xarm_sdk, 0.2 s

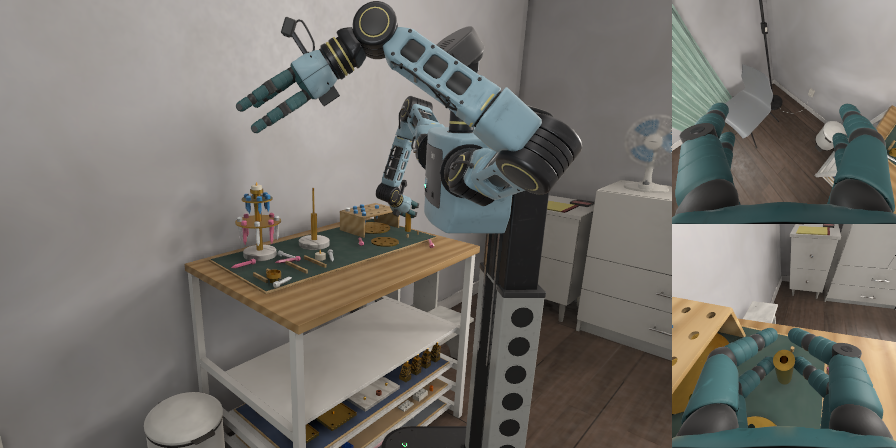R 72 -659 120, -48 -72 -50, -83 56 0, 10, tips 19 -14 130, 19 12 129, -19 17 130, -19 -18 131. L 484 428 567, 84 0 -54, 0 -100 0, 112, tips 19 66 131, 19 -66 131, -19 -66 131, -19 66 131. Base. Camera 357 1202 606, 1 -96 -28, -100 -1 0
right.set_servo_cartesian([72.4, -658.9, 120.2, -179.6, -60.0, -124.3])
right.set_gripper_position(76)
right.move_thumb(18.6, -14.1, 129.5)
right.move_index(18.6, 12.1, 128.7)
right.move_middle(-18.6, 17.4, 130.5)
right.move_ring(-18.6, -17.5, 130.6)
left.set_servo_cartesian([484.2, 427.6, 566.7, 179.8, -57.0, 0.1])
left.set_gripper_position(850)
left.move_thumb(18.6, 66.1, 131.0)
left.move_index(18.6, -66.1, 131.0)
left.move_middle(-18.6, -66.1, 131.0)
left.move_ring(-18.6, 66.1, 131.0)
base.move(0.0, 0.0, 0.0)

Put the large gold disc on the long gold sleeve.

right.set_servo_cartesian([48.9, -661.6, 132.1, -179.7, -60.0, -128.8])
right.set_gripper_position(0)
right.move_thumb(18.6, -5.1, 126.5)
right.move_index(18.6, 0.1, 123.7)
right.move_middle(-18.6, -1.6, 123.5)
right.move_ring(-18.6, 1.5, 123.6)
left.set_servo_cartesian([484.1, 428.5, 566.5, 179.9, -57.0, 0.0])
base.move(0.1, 0.1, 0.0)
